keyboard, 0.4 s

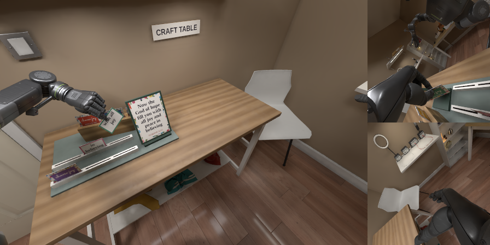R 395 185 228, -6 47 88, 89 42 -16, 96, tips 15 -12 123, 21 106 124, 4 106 125, -13 107 122, -28 104 102. L -313 362 430, 50 85 12, -80 41 44, 0, tips 15 -41 124, 17 -53 125, 6 -45 63, -10 -43 56, -22 -42 51. Base. Camera 537, -1 67 74, 100 2 0

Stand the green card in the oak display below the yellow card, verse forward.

L> r21 w3 k5 q16 l1
